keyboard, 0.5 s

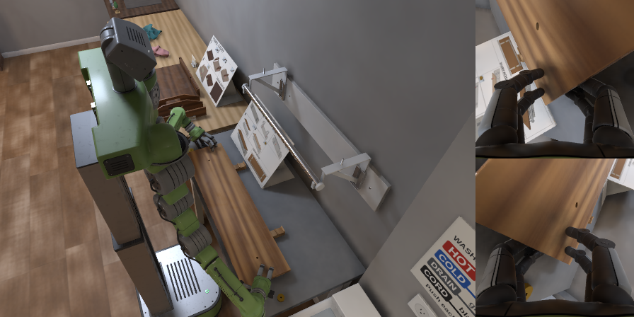R 118 1309 561, 26 61 75, 19 -79 58, 36, tips 19 -27 147, 18 25 146, -18 25 146, -18 -25 146. L -141 1308 1276, 69 62 -38, -54 79 30, 36, tips 18 27 147, 18 -25 146, -18 -25 146, -18 25 146. Base. Camera 2144, 0 74 68, 100 0 0

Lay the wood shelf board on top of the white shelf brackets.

R> d1 w1 x8 thumb 0 -2 1 index 0 -7 0 middle 0 -6 0 ring 0 6 0 L> d1 s1 x8 thumb 1 3 1 index 0 8 0 middle 0 8 0 ring 0 -8 0
